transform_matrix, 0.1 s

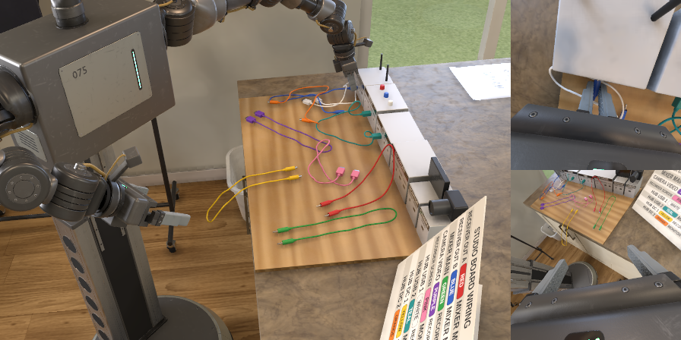R 431 -146 357, 5 75 -66, 100 -6 0, 110. L 237 876 65, 18 17 -97, 68 -73 0, 11. Base. Camera 1078 -603 1028, -52 59 -62, 77 63 -6
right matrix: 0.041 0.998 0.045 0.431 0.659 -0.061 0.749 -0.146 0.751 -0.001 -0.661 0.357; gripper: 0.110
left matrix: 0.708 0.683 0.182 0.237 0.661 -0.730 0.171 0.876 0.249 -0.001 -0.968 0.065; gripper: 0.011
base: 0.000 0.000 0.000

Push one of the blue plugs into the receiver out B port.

right matrix: 0.041 0.998 0.045 0.432 0.660 -0.061 0.749 -0.145 0.750 -0.001 -0.661 0.357
left matrix: 0.706 0.683 0.187 0.243 0.660 -0.730 0.177 0.882 0.257 -0.002 -0.966 0.065; gripper: 0.001
